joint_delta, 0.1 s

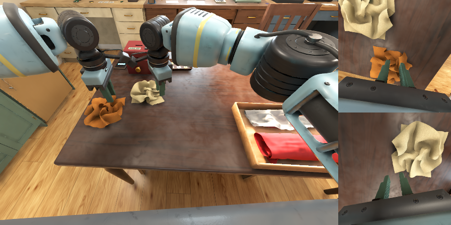R joints 130 1 -96 58 98 -87 -55, 611 11 76, 0 1 -100, 93 36 1, 25. L joints 134 36 -96 92 97 -90 -35, 565 190 100, 0 0 -100, -100 0 0, 25. Torso joints 289. Base. Head -3 52. Camera 225 -4 422, 61 -3 -79, -5 -100 0

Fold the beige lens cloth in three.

R498493501490497501496500 L499502501499499500497500
